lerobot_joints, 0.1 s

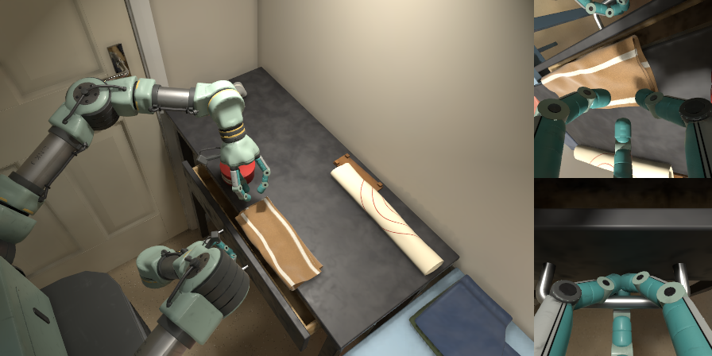R joints 102 -15 -131 108 -163 93 53, 501 91 747, 76 2 -65, -31 -87 -39, 0, tips 0 -8 145, 5 1 145, -5 1 145. L joints 109 31 -109 70 -73 85 102, 601 138 923, 0 -46 -89, -9 88 -46, 30, tips 0 23 147, 19 -11 147, -20 -11 147. Torso joints 220. Base. Camera 309 -356 1732, 34 50 -80, 84 -55 2
{"right_j1.pos": 102.2, "right_j2.pos": -15.1, "right_j3.pos": -131.0, "right_j4.pos": 107.5, "right_j5.pos": -162.8, "right_j6.pos": 92.9, "right_j7.pos": 53.2, "right_grip.pos": 0, "right_thumb_x.pos": 0.0, "right_thumb_y.pos": -8.3, "right_thumb_z.pos": 144.7, "right_index_x.pos": 5.2, "right_index_y.pos": 0.8, "right_index_z.pos": 145.0, "right_middle_x.pos": -4.7, "right_middle_y.pos": 1.1, "right_middle_z.pos": 145.0, "left_j1.pos": 108.8, "left_j2.pos": 31.3, "left_j3.pos": -109.5, "left_j4.pos": 69.9, "left_j5.pos": -73.1, "left_j6.pos": 84.9, "left_j7.pos": 101.5, "left_grip.pos": 21, "left_thumb_x.pos": 0.0, "left_thumb_y.pos": 22.8, "left_thumb_z.pos": 146.8, "left_index_x.pos": 19.4, "left_index_y.pos": -11.5, "left_index_z.pos": 146.7, "left_middle_x.pos": -19.9, "left_middle_y.pos": -11.4, "left_middle_z.pos": 146.7, "t1.pos": 220.4, "forward.pos": 0.0, "left.pos": 0.0, "turn_left.pos": 0.0}

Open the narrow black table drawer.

{"right_j1.pos": 102.2, "right_j2.pos": -15.2, "right_j3.pos": -131.1, "right_j4.pos": 107.6, "right_j5.pos": -162.9, "right_j6.pos": 93.0, "right_j7.pos": 53.3, "right_grip.pos": 21, "right_thumb_x.pos": 0.0, "right_thumb_y.pos": 14.2, "right_thumb_z.pos": 130.0, "right_index_x.pos": -23.7, "right_index_y.pos": -13.5, "right_index_z.pos": 119.9, "right_middle_x.pos": 23.2, "right_middle_y.pos": -13.1, "right_middle_z.pos": 120.0, "left_j1.pos": 108.8, "left_j2.pos": 31.3, "left_j3.pos": -109.5, "left_j4.pos": 69.9, "left_j5.pos": -73.1, "left_j6.pos": 84.9, "left_j7.pos": 101.5, "left_grip.pos": 21, "left_thumb_x.pos": 0.0, "left_thumb_y.pos": 23.2, "left_thumb_z.pos": 146.8, "left_index_x.pos": 18.8, "left_index_y.pos": -10.9, "left_index_z.pos": 146.6, "left_middle_x.pos": -20.1, "left_middle_y.pos": -11.3, "left_middle_z.pos": 146.6, "t1.pos": 220.3, "forward.pos": -2.1, "left.pos": 0.1, "turn_left.pos": 0.0}
